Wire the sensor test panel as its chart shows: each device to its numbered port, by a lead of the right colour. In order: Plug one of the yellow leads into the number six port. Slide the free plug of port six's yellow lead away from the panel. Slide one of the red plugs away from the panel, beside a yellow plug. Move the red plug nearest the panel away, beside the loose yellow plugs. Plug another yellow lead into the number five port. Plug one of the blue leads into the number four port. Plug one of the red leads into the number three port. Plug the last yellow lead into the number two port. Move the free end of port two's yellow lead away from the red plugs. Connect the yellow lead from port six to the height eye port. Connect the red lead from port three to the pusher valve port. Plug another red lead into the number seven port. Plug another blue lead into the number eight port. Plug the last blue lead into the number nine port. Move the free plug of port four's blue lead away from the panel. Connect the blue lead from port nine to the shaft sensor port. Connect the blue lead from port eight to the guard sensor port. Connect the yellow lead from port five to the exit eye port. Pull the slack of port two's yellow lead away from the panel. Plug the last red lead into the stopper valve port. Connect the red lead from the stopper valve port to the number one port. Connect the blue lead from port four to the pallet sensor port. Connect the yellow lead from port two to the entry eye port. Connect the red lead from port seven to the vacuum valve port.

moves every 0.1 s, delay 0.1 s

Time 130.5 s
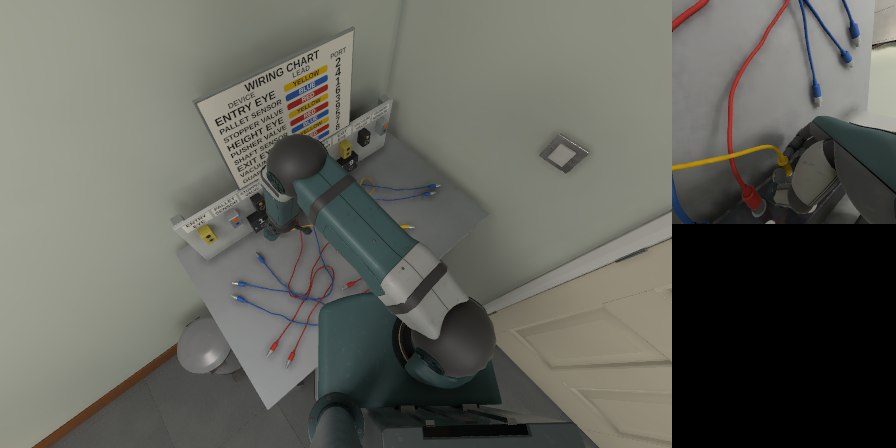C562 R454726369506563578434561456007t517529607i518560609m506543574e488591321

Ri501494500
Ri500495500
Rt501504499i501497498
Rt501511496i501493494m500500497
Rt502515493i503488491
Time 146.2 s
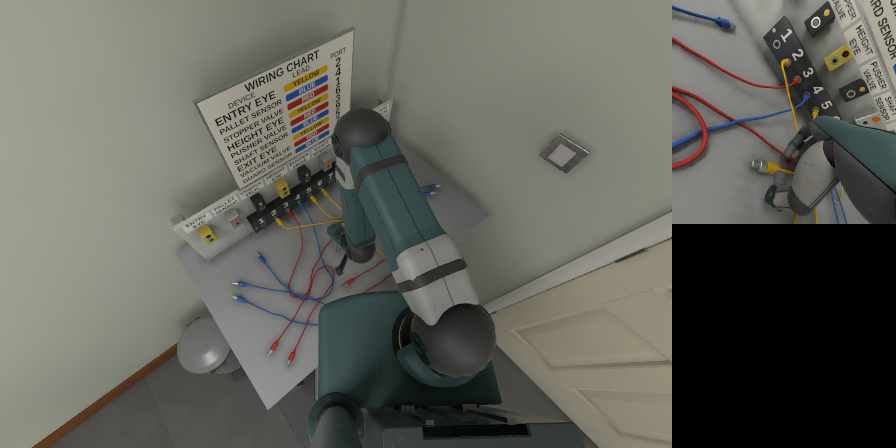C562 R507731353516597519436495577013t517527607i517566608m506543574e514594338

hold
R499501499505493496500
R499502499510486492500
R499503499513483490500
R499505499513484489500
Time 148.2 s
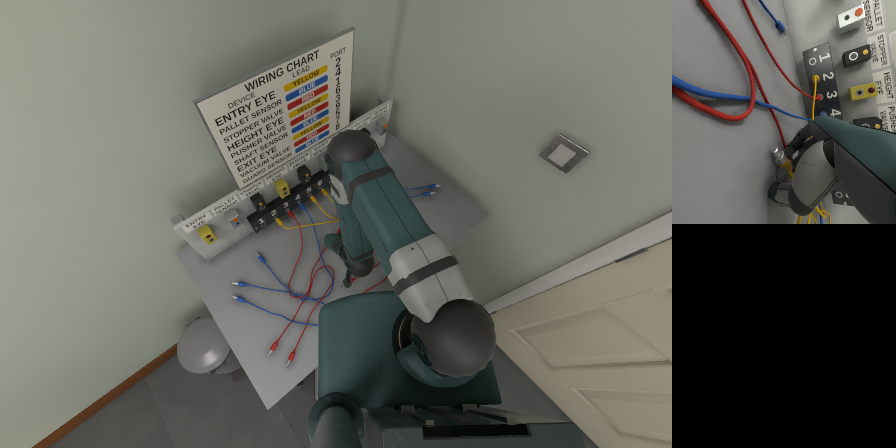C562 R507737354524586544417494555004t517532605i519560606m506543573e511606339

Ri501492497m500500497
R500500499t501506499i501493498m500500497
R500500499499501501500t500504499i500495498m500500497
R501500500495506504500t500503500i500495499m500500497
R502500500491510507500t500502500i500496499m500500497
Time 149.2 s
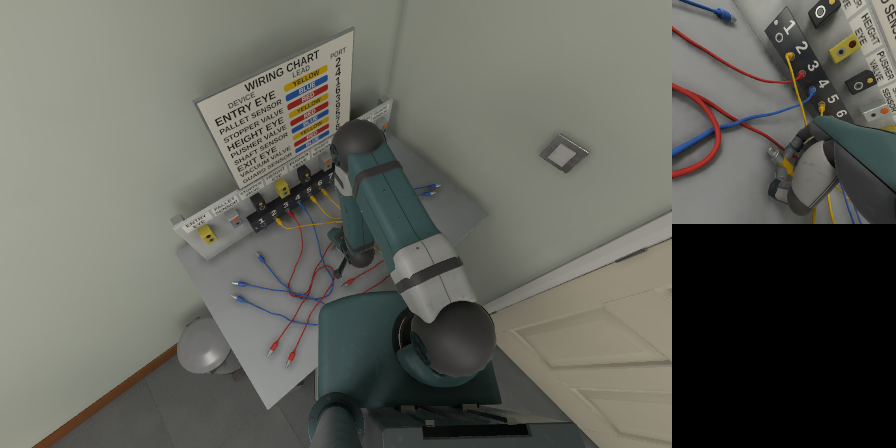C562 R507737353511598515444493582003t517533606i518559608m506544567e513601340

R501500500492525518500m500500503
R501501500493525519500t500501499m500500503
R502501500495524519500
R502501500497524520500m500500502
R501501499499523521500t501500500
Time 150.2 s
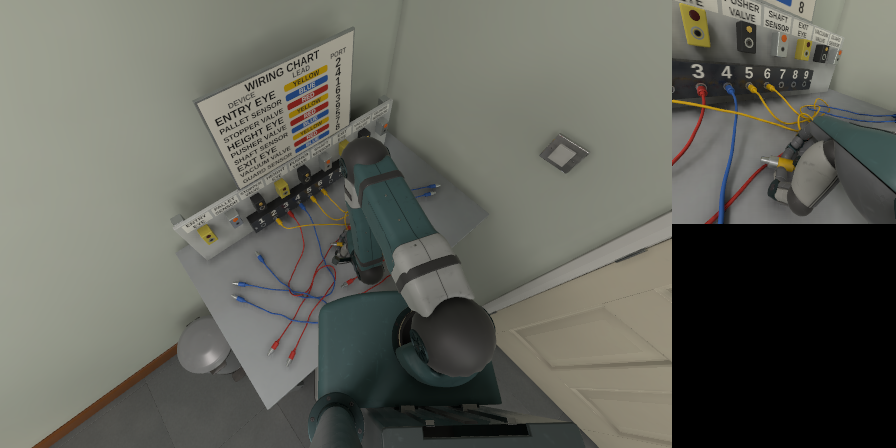C562 R505737353445581522529494595004t518533607i518559608m507543572e518614343

R501502500506510518500
R500502500504505510500
R500502500502502504500
hold
hold
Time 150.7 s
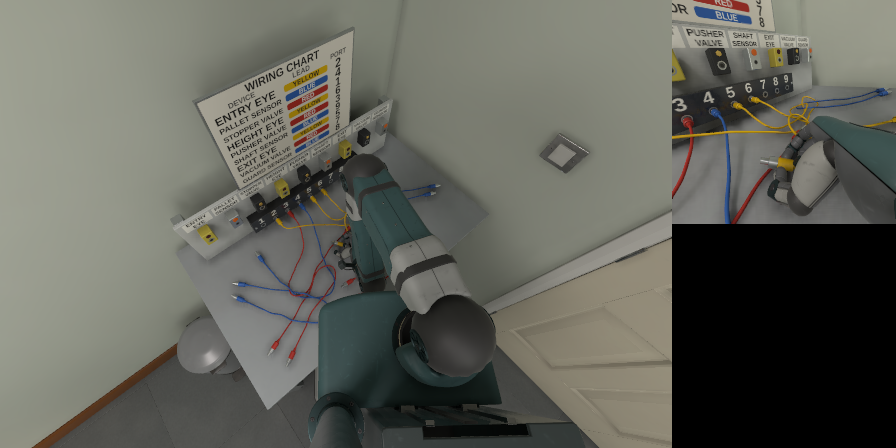C562 R505737353433565535542495590004t518532607i518559608m507544572e518625342

hold
Rt500503498i501496498
R499501500t500507497i501493497m500500499
R499500500t501510495i502489495m500500497
R499499500t501511495
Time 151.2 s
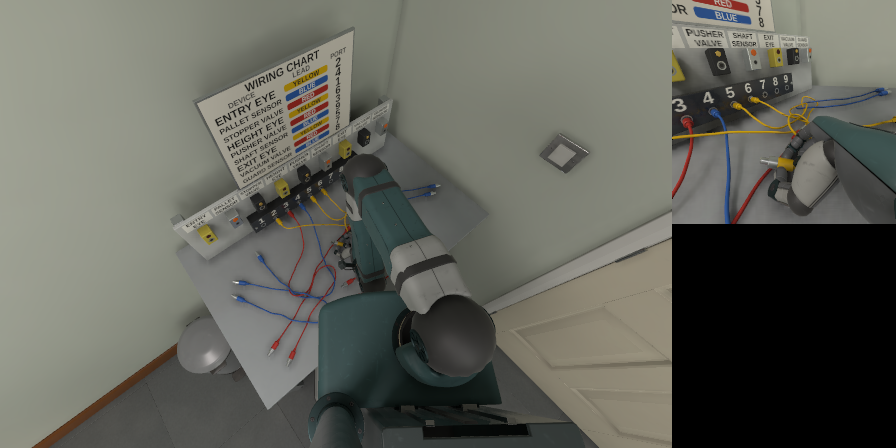C562 R505736353433565535542495590003t517533607i518559608m507544571e518626342

Ri502490495m500500497
Rt501508496i501494497m500500497
R500497500t501505497i501496498m500500497
R500494500m500500497
R499488500497501501500t501505498m500500497
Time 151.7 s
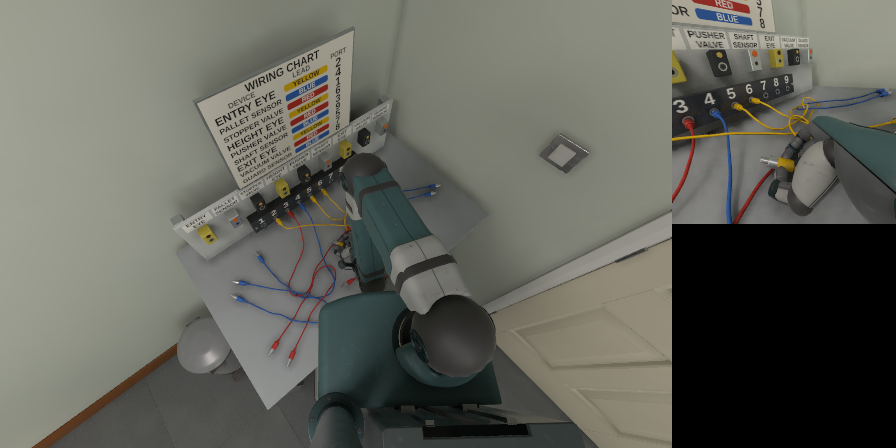C562 R505735353433565535542495591003t517533606i518559608m507544566e518625342

R497481502493502502500m500501498
R493474504487504505500
R490469506482506506500
R486464507478508506500i501494497m500501499
R482460508477509506500t501506497i501493497
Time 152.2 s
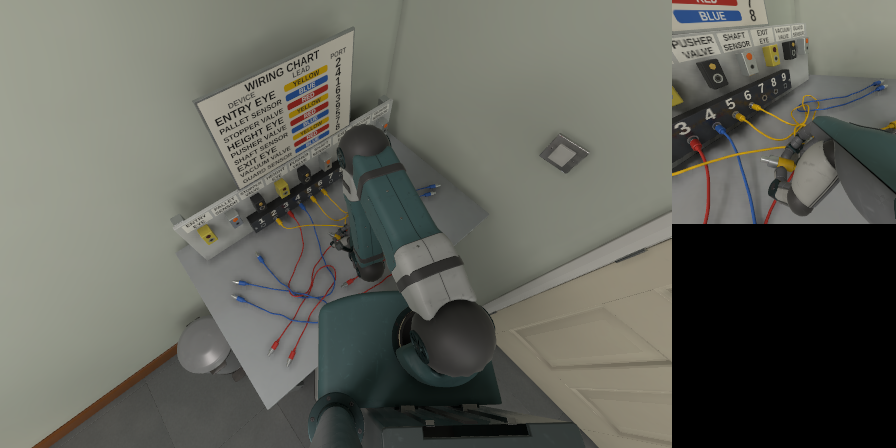C562 R502725354430566527547514587003t517533607i519559608m507545563e516605341

R478458509478508505500t501507496i501492496
R474459511479507503500t501508496
R467464515480506501500t502509495i502491495
R460472518481506500500t502510495i502490495
R459483520482506499500
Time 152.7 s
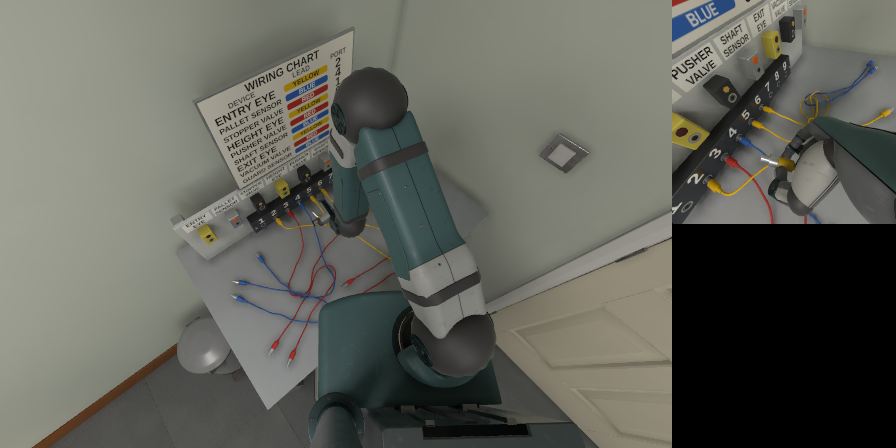C562 R487703360428568510557551564003t518534606i519558608m507545562e514568327

R461492521485505498500
R468499520489504498500
R476503518493502499500
R484504515
R489504512t500508496i501492496
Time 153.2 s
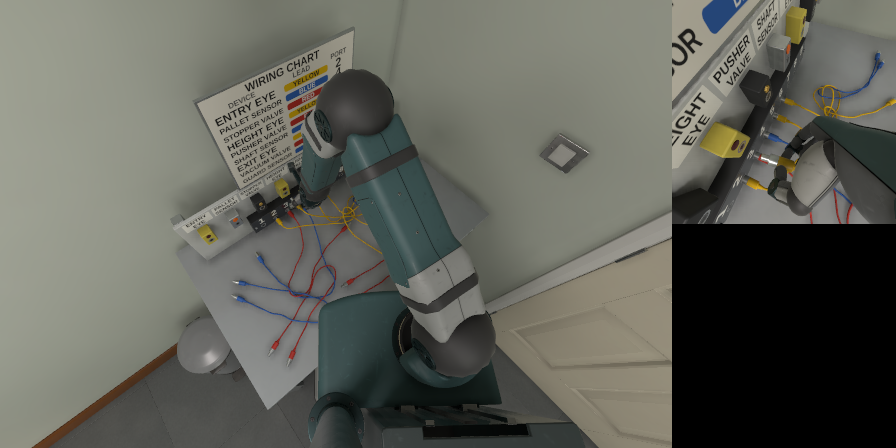C562 R470701370430571501563561548003t518534606i519558608m507545562e509566322

R495503506500500500500t500505498i501494498
Rt500504498i501495498
hold
hold
hold
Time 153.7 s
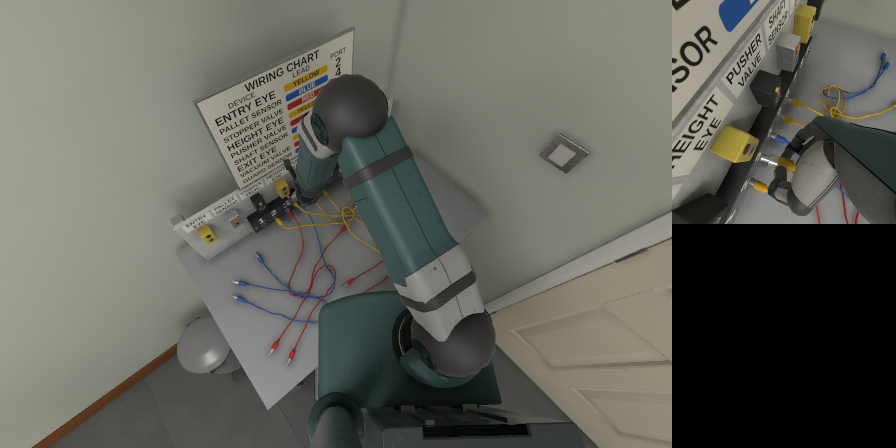C562 R468702372430571500563561548003t518534606i518559609m507545562e508568323

hold
hold
hold
hold
hold
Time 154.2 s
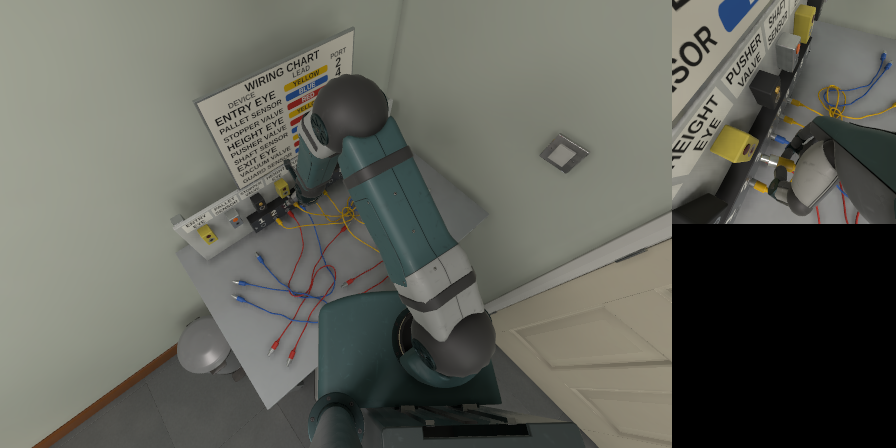C562 R468702372430571500563561548003t518534606i518559609m507545562e508568323

hold
hold
hold
hold
hold
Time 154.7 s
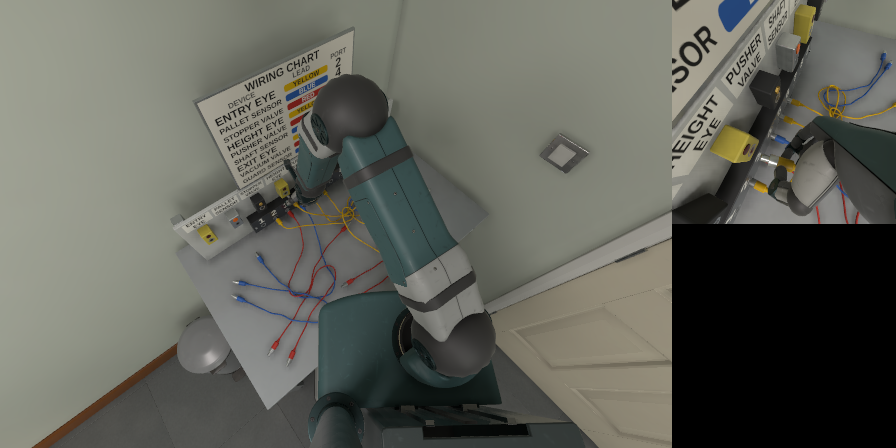C562 R468702372430571500563561548003t518534606i518559609m507545562e508568323

hold
hold
R498501502495503498500
R496502504490506496500
R495502505489507496500
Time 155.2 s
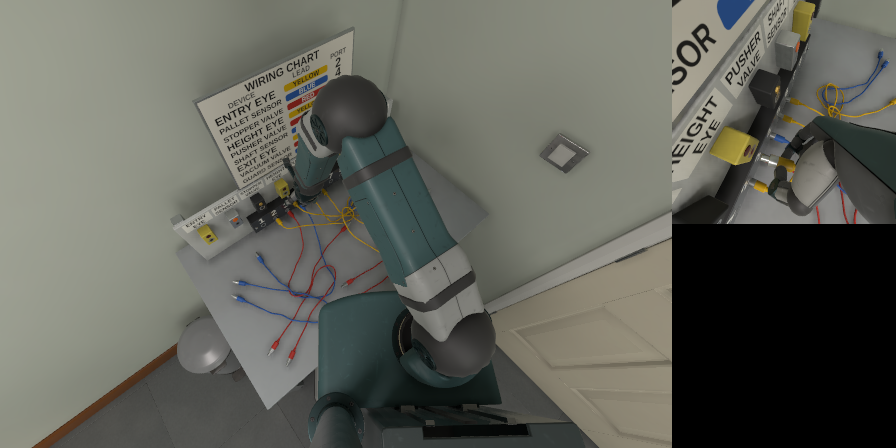C562 R467702373431572499565562543003t518534606i518559609m507545562e507568323

R495502505491507496500
R495501505494504498500
R495500506
R496500506
R496500505500500500500
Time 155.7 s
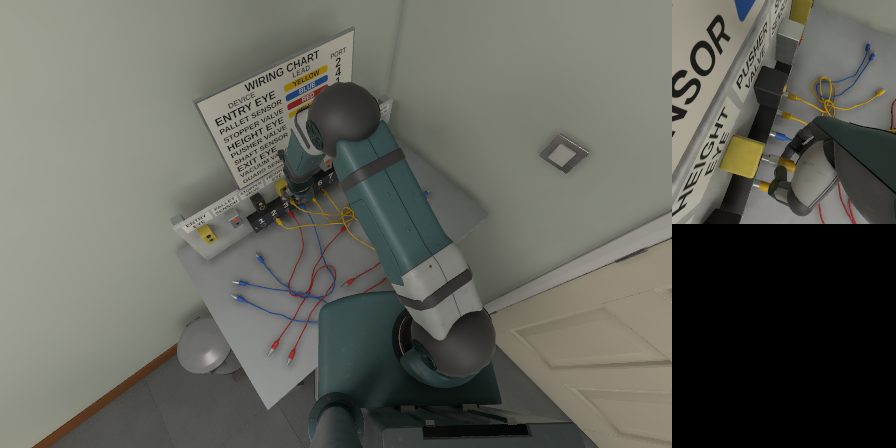C562 R465703375434575496571563531003t518534606i518559609m507545562e506572324

Ri501493496
Rt502505498i501492495
R499500502t502506498i502491495
Rt502507498i502490495
Rt502508497i502490494
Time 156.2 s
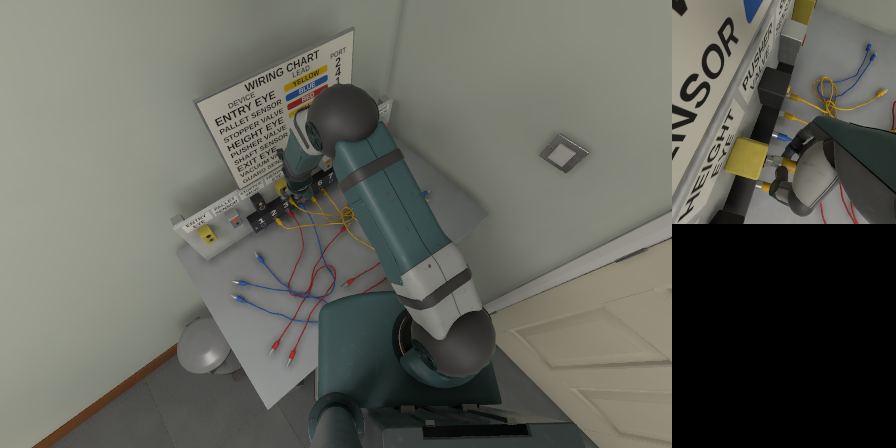C562 R464703376434575496571563531003t517534606i518558608m507545562e505573325

Rt502509496i502489494
R499499501t503509496
R501499499
R503500497
R505500495t502508497i502491495
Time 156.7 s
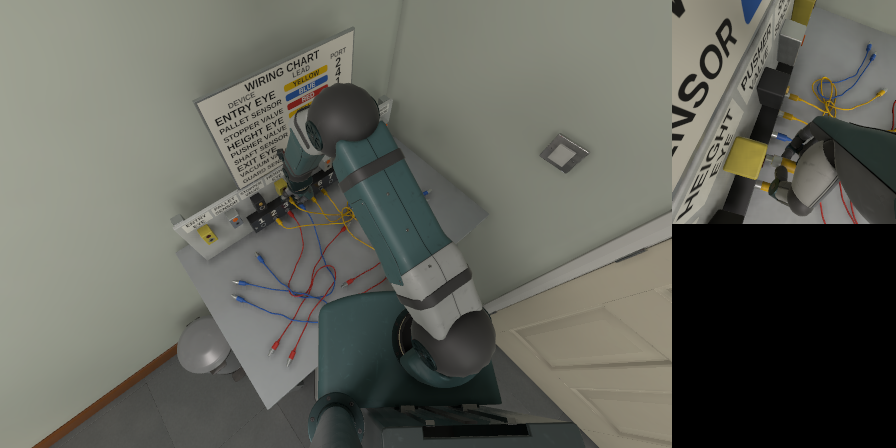C562 R464703376434575496571563531003t518534606i518558608m507545562e506572324

R505500495t501504499i501494497
R503500496i501495498
hold
Ri501495497
hold
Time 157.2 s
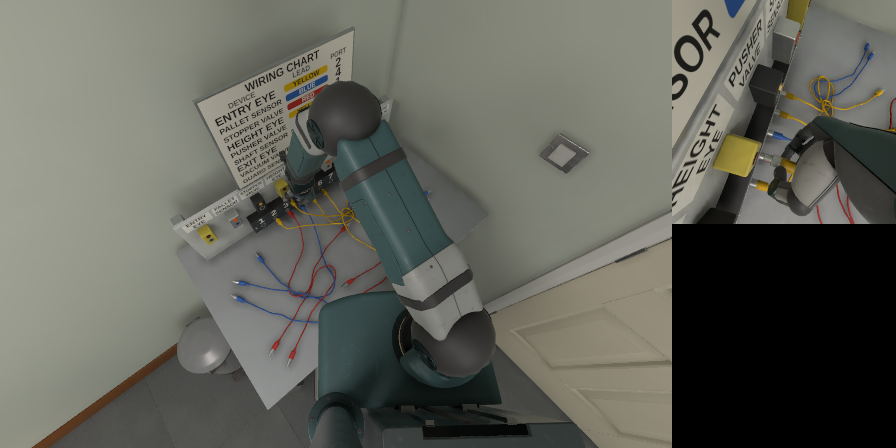C562 R466703374434575496571563531004t518533607i519558608m507545562e506571324

hold
hold
hold
hold
hold
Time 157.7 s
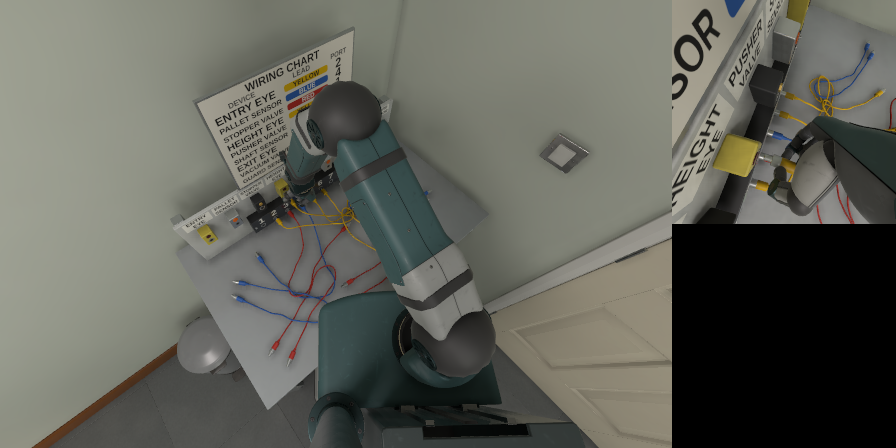C562 R466703374434575496571563531004t518533607i518558608m507545562e506571324

hold
hold
hold
hold
hold
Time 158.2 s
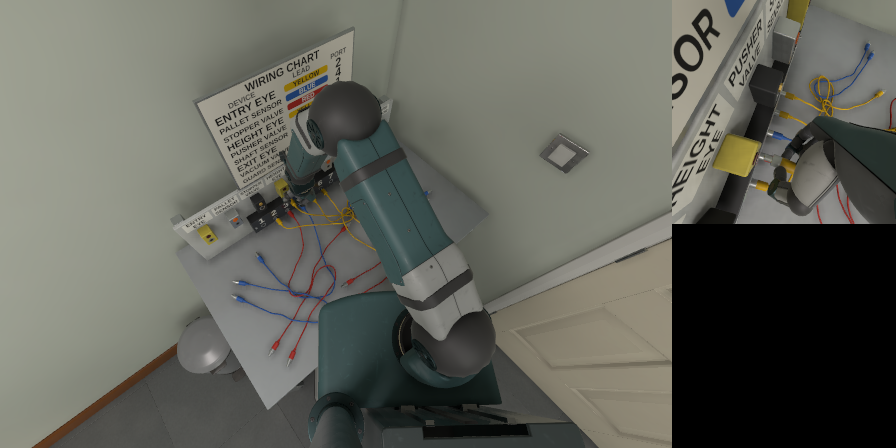C562 R466703374434575496571563531004t518533607i518558608m507545562e506571324

hold
hold
hold
hold
hold
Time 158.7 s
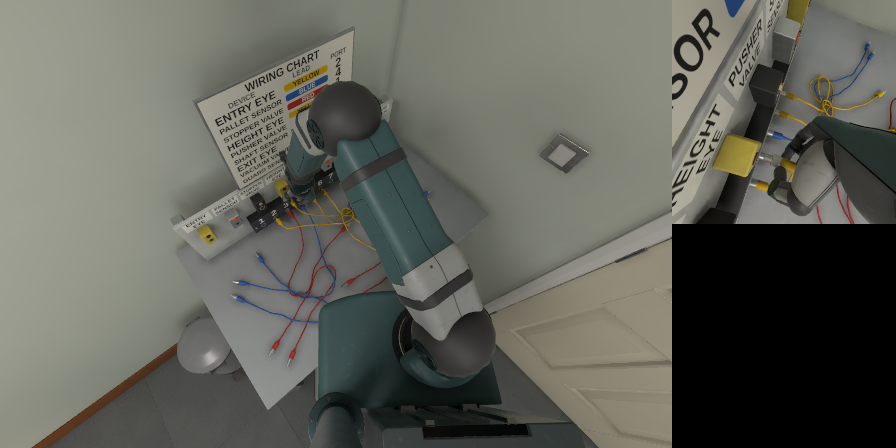C562 R466703374434575496571563531004t518533607i518558608m507545562e506571324

hold
hold
hold
hold
hold
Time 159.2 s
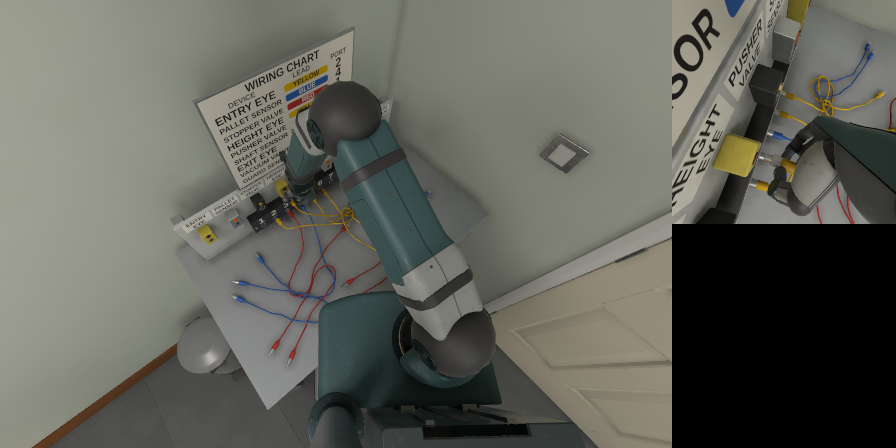C562 R466703374434575496571563531004t518533607i518558608m507545562e506571324

hold
hold
hold
hold
hold
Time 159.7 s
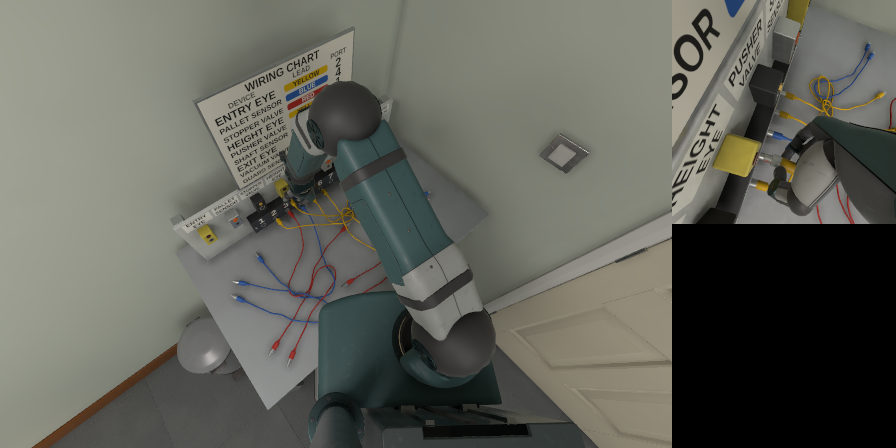C562 R466703374434575496571563531004t518533607i518558608m507545562e506571324

hold
hold
hold
hold
hold
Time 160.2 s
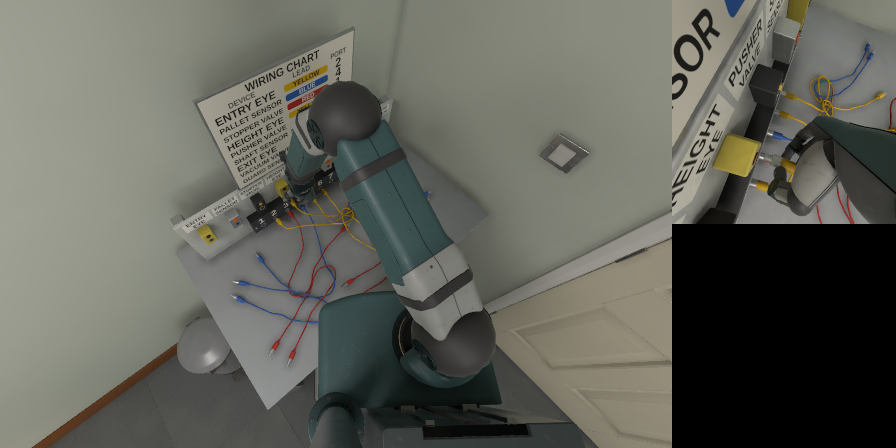C562 R466703374434575496571563531004t518533607i518558608m507545562e506571324

hold
hold
hold
hold
hold
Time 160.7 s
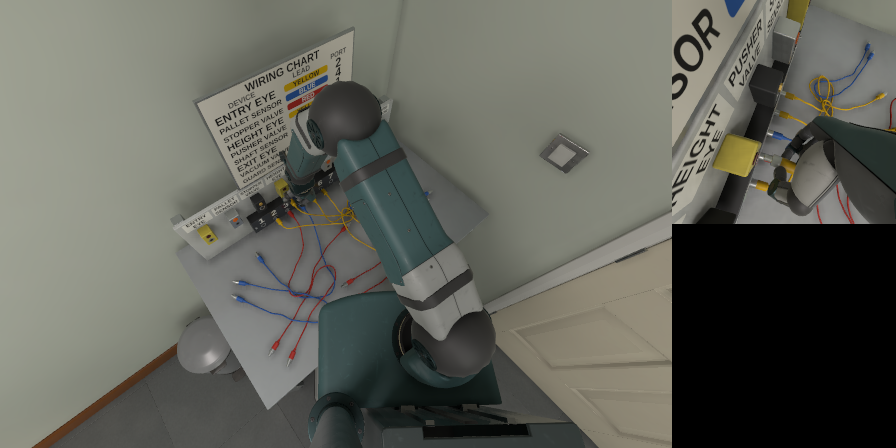C562 R466703374434575496571563531004t518533607i518558608m507545562e506571324

hold
hold
hold
hold
hold
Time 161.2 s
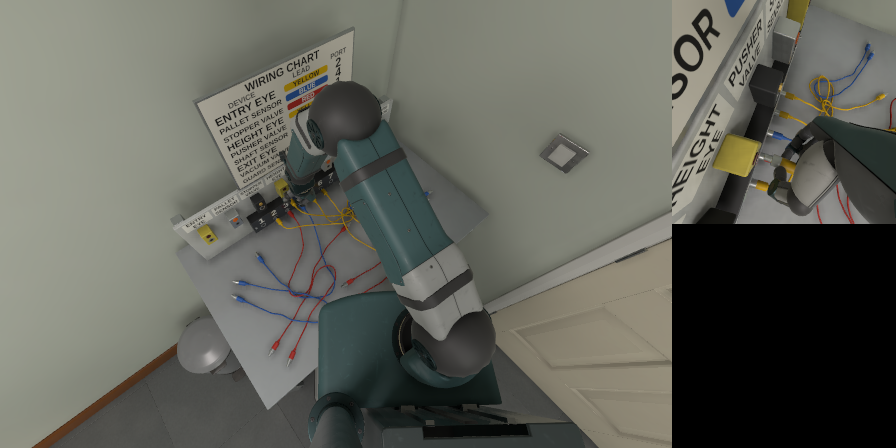C562 R466703374434575496571563531004t518533607i518558608m507545562e506571324

hold
hold
hold
hold
hold
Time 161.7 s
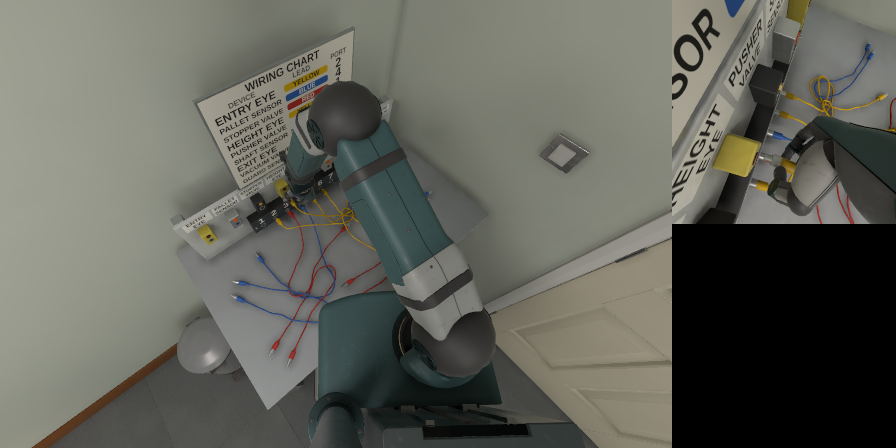C562 R466703374434575496571563531004t518533607i518558608m507545562e506571324

hold
hold
hold
Ri501496498
hold
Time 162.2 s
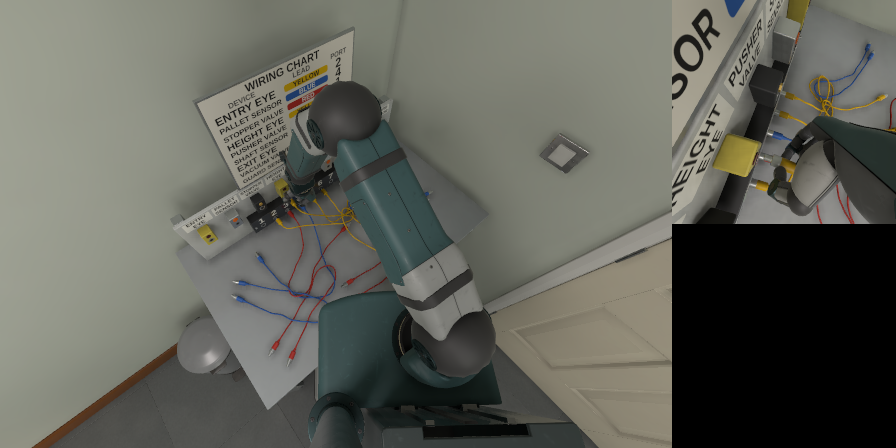C562 R466703374434575496571563531004t518533607i518558608m507545562e506571324

R499499501501499501500
R498497503503498502500
R496496504504499502500
R496498505
R496499506
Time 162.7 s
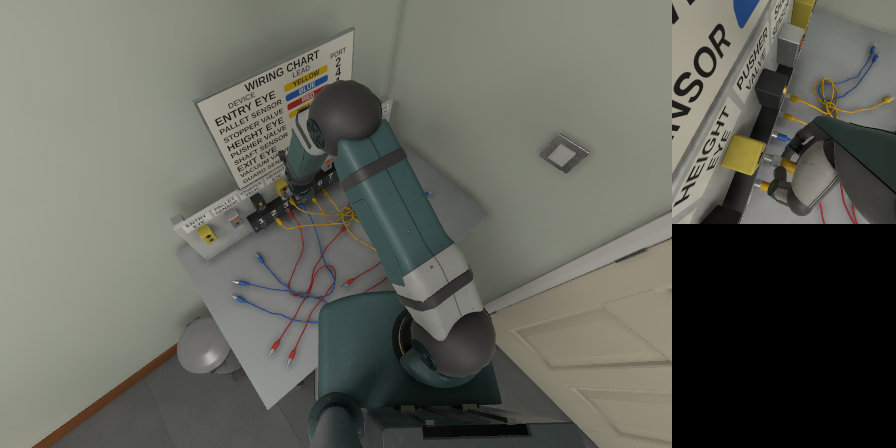C562 R465702375433574497569564534004t518533607i519558608m507545562e506571324

R496500505
R496500504
Rt501506497i500494498
Rt502507496i501493497
Rt502508496i502492496
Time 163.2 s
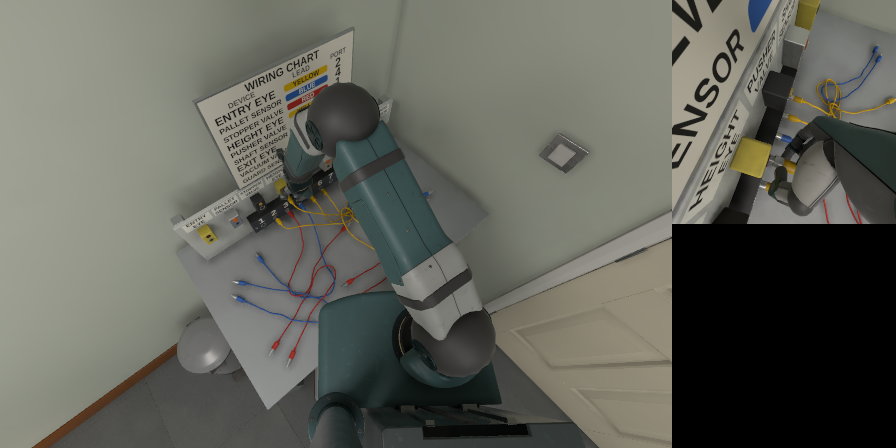C562 R463702377433574498569564534003t517534606i518558608m507545562e506572324

Ri502491495
Rt502509496i502490495
hold
R499498502t503515492i503485491m500499501
R499496504t503519489i503482488
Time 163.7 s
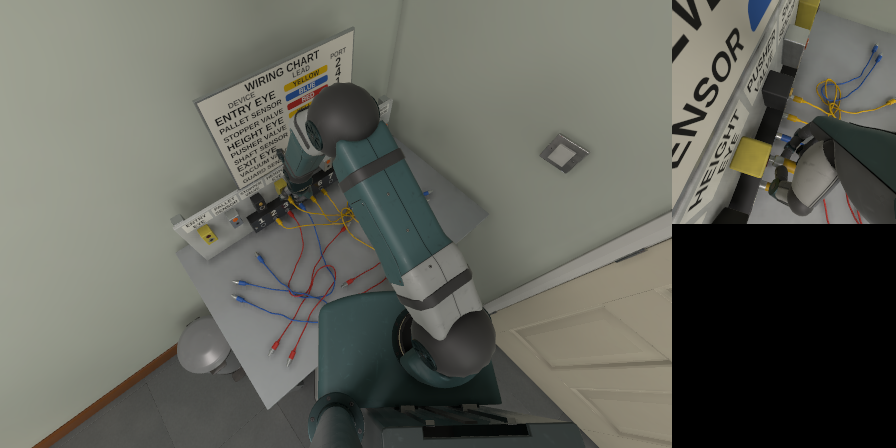C562 R463702377433574498569564534003t517534606i519558608m507545563e505572324

R498495505t504520489i504481488
R496496507
R495497508m500501499
R494497509
R494497509
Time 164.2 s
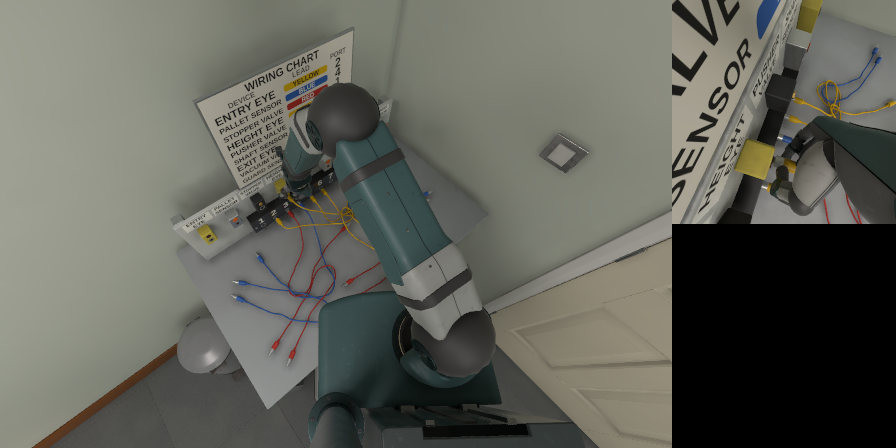C562 R462701379433574497569564534001t516535606i518558608m507545563e505572325

hold
Rt505519488
hold
hold
hold
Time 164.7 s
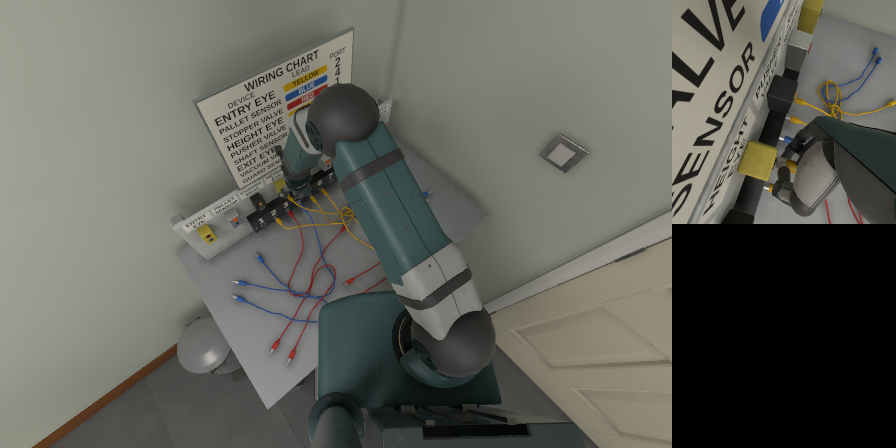C562 R462701379433574498569564534001t514536605i518558608m507545562e505572325

R497498505
R498499503
R497499504
R496499505
R495499507
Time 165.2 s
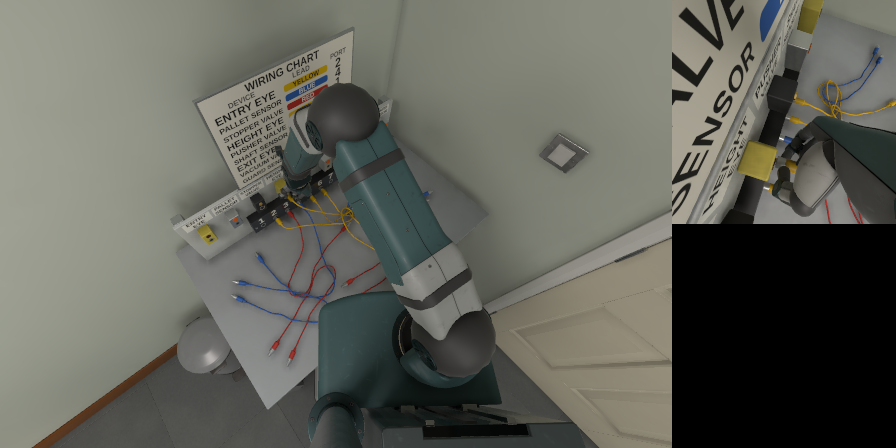C562 R462701379433574498569564534001t514536605i518558608m507545562e505572325

R493499508
R492499509
R492499510
hold
R495498507
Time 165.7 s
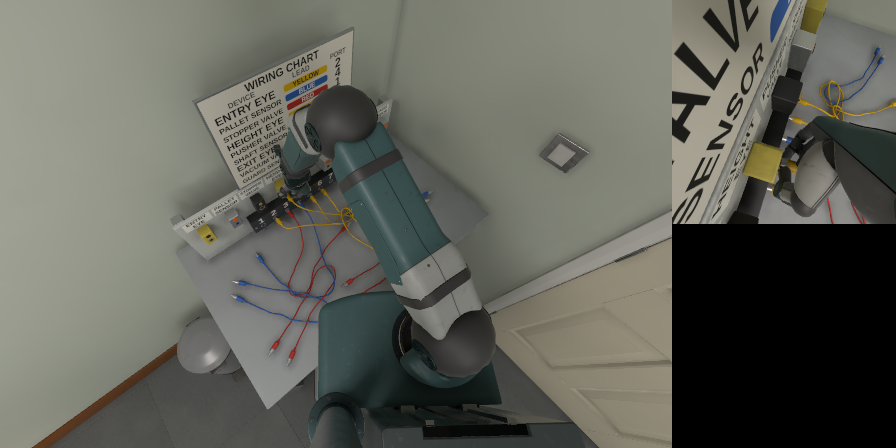C562 R461701380433574498569564534001t513536605i518558608m507545562e505573325

hold
hold
R497498504t504510495i502489494
R499498501t501500500i500499500
R500498500t500498500i500502500
Rt500496501i500503499
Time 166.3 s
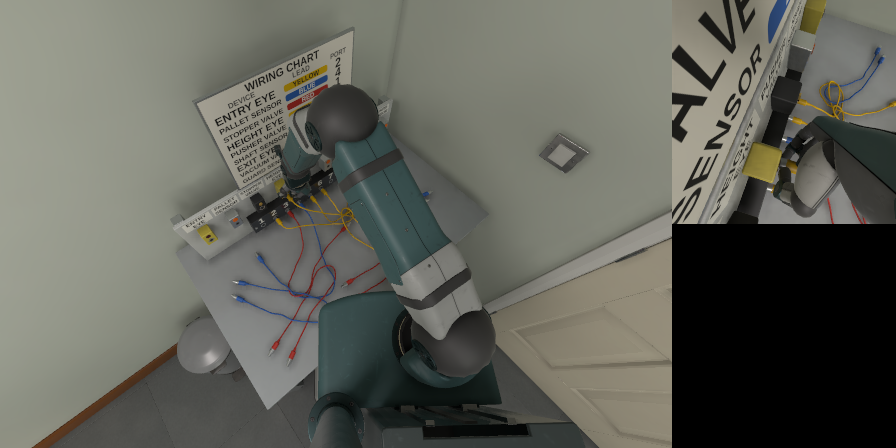C562 R461701380433574498569564534002t513535606i518560609m507545562e505573325

Rt501493500i499507499m500499503
Rt503493501i499507499m500499506
R500500500t503496500i499505499
R501499500t503499500i500501500m500500506
R505496499t502500500i500499500m500500505
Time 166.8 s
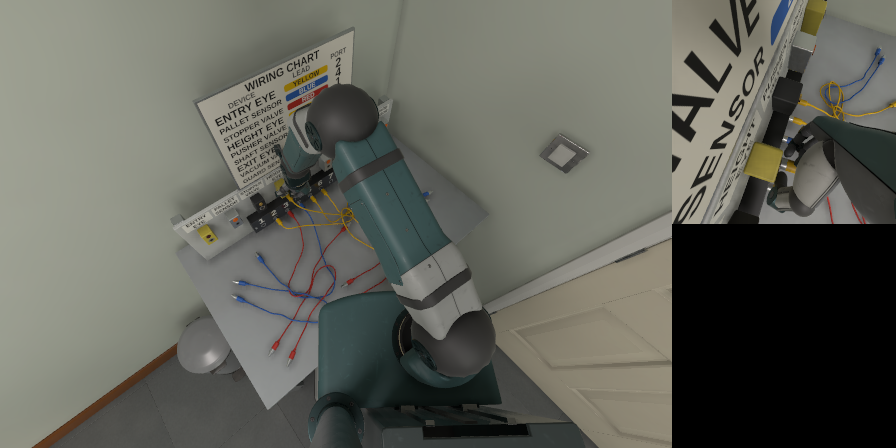C562 R461701380433574498569564534014t515527606i517568607m507544568e505573325

R509492497500501500500t502500500m500499505
R515489492500502500500
R519488487
R521488484501498500500
R522490482503493499500
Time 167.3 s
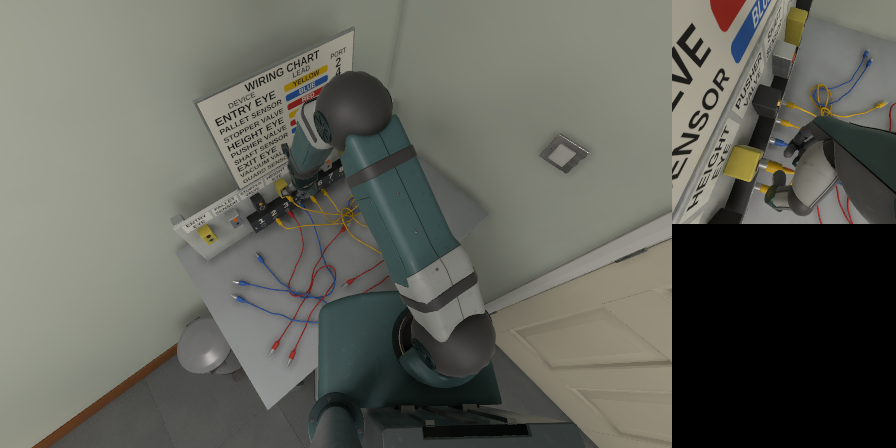C562 R467697377433574499570564533013t517527606i517567607m507543574e509567322

R521494483506485498500
R519497486509478497500
R517500489512472495500
R516501491514468494500
R515501492516466492500
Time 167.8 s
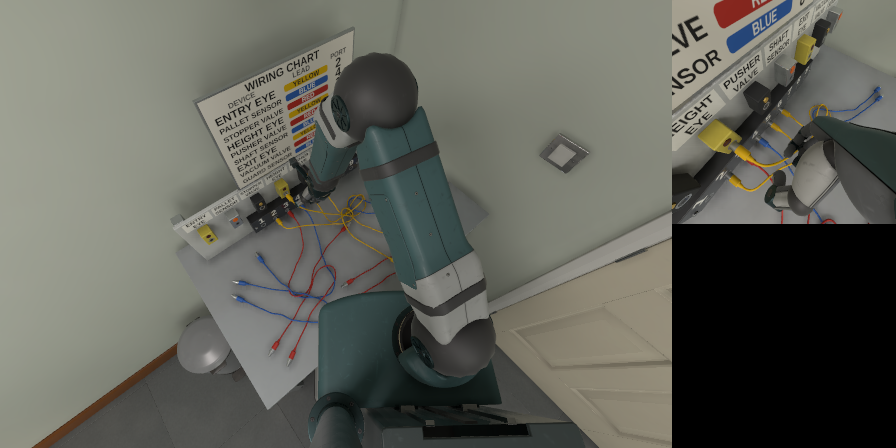C562 R479694368440579487554552567013t517527606i517567607m507543574e515559319

R514500493517465490500
R514499493517466489500
R513498492517467488500
R513499492517468487500
R513501492518468486500
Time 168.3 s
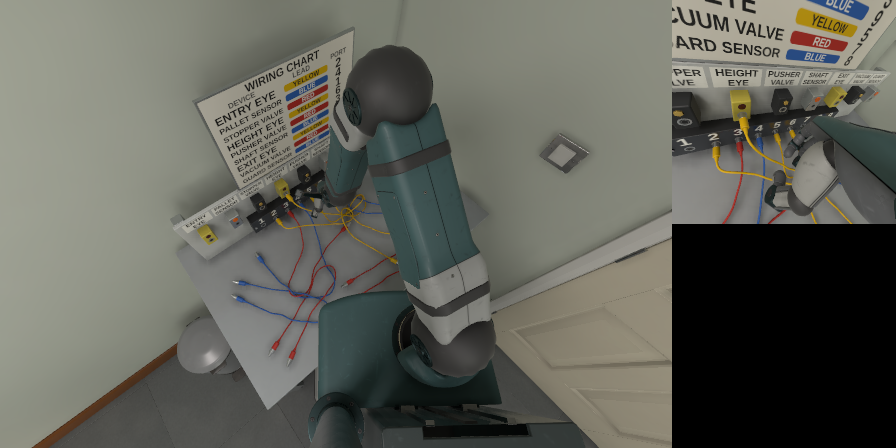C562 R488694364467593484506519598013t517527606i517567607m507543574e518557319

R513502492518469485500
R513505492518470483500
R513509492519470482500
R512515491520471482500
R512523491520472481500
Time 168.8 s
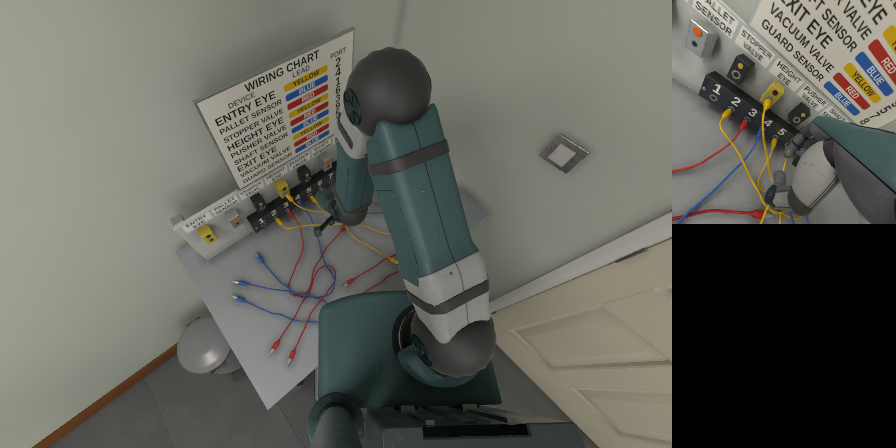C562 R495697361497600505458494590013t517527606i517567607m507543574e518559321

R512530491520473480500
R512536492520475480500
R512540492519478481500
R510540493516482484500
R507536495512487488500
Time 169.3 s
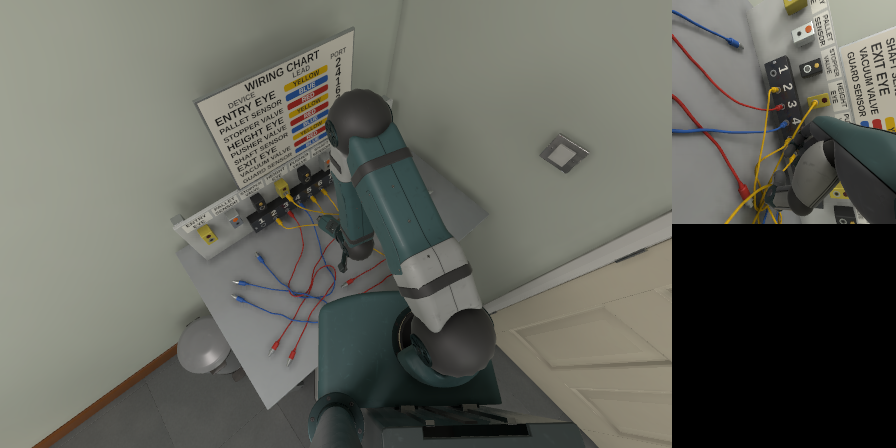C562 R502713358520587545418490556013t517527606i517567607m507543574e512581333

R504529497507492492500
R502522498503496496500
R501512499501499499500
hold
R500500500
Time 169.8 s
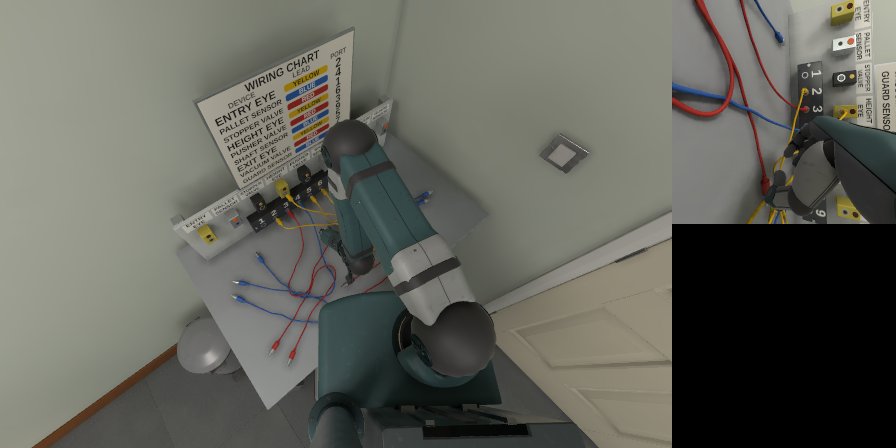C562 R505726357524577558410495543013t517527606i517567607m507543574e509599338

hold
R500501501
R499507505
R499513509500501500500
R500516511
R501517512500502500500
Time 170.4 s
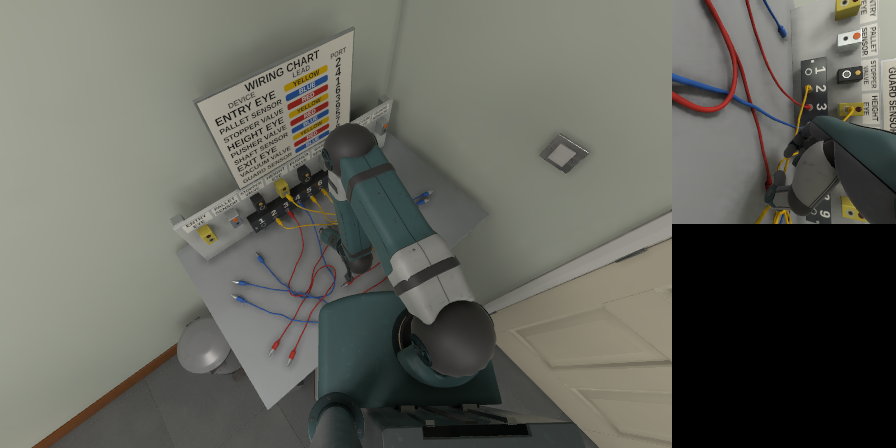C562 R505730360524578558410495544013t517527606i517567607m507543574e510602338

R504514512500503500500
R506511512500503500500
R508507511500503500500
R510503511500504500500
R510501511500504500500
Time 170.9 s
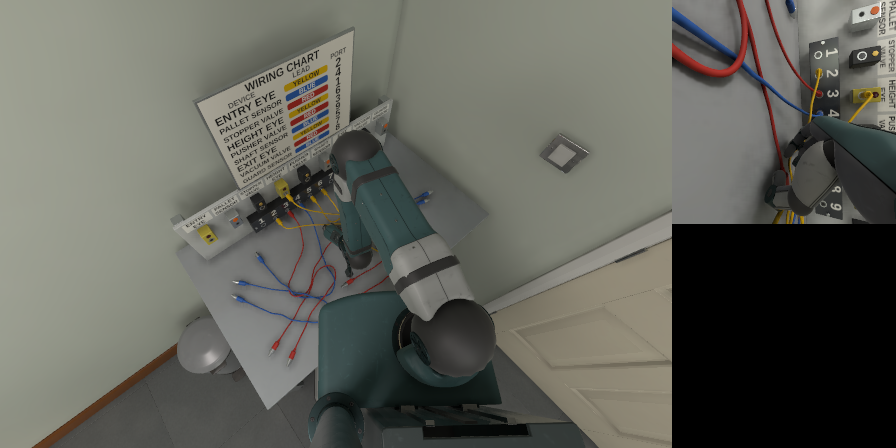C562 R508736366527578557413495549013t517527606i517567607m507543574e513608340

R509501510500503500500
R507502508500502500500
R505503505500502500500
R503503503
Rt501499501
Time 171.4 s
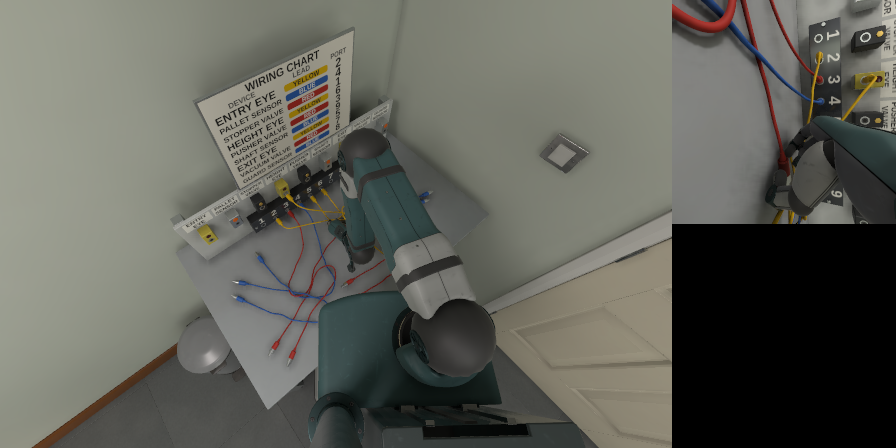C562 R511737370530578556415495553012t517528605i517567607m507543574e517608342

Rt501498502
hold
Rt501503502i500495500
R500501500
Ri500495500
R499501500t501502500i500495500
Rt501502500i500495500
